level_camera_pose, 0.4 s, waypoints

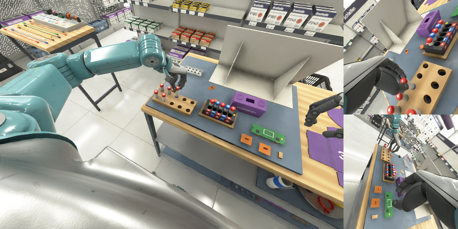R 375 268 148, 0 100 0, -45 0 89, 22, tips 15 28 124, 24 66 126, 7 65 125. L 25 385 418, 0 100 0, -75 0 -67, 11, tips 16 -33 124, 24 -60 125, 6 -58 126. Base. Camera 477, 0 82 57, 100 0 0
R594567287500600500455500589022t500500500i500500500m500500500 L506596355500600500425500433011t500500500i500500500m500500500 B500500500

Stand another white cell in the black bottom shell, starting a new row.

Rt500499500 L520585346500600500425500433000t500488496i499506498m500506498
